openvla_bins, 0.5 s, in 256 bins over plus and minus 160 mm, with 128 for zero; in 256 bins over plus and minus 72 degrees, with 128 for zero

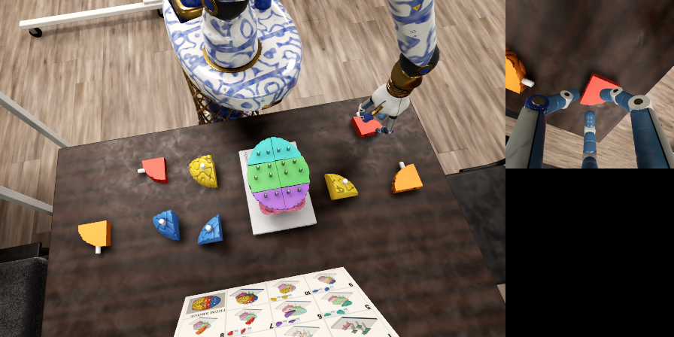R 358 -137 842, 3 38 92, -17 -91 38, 37, tips 0 -27 146, 22 13 146, -23 13 147. Base. Camera 1566, -3 -38 -92

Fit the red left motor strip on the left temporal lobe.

122 102 119 113 131 124 41 128 135 127 121 124 127 135 123 126 128 128 128
